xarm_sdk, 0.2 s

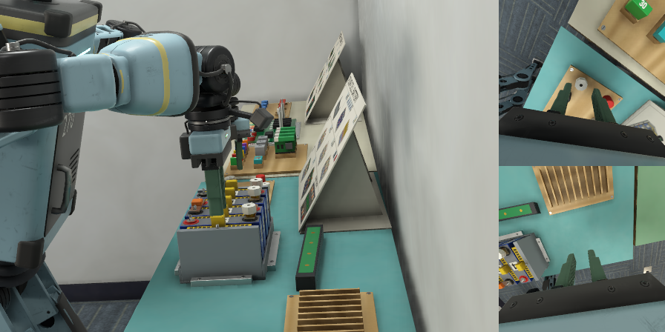R 376 -330 208, 0 -2 -100, -10 -99 2, 24. L 373 450 56, 0 -1 -100, 97 25 0, 39. Base. Camera 440 -1474 572, -1 97 -26, 100 -1 -9
right.set_servo_cartesian([375.6, -330.3, 207.5, 179.0, -0.2, -5.9])
right.set_gripper_position(187)
left.set_servo_cartesian([372.8, 450.0, 55.7, -179.8, 0.3, 104.3])
left.set_gripper_position(302)
base.move(0.0, 0.0, 0.0)

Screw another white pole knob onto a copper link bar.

left.set_servo_cartesian([371.7, 449.9, 45.2, -180.0, 0.2, 104.0])
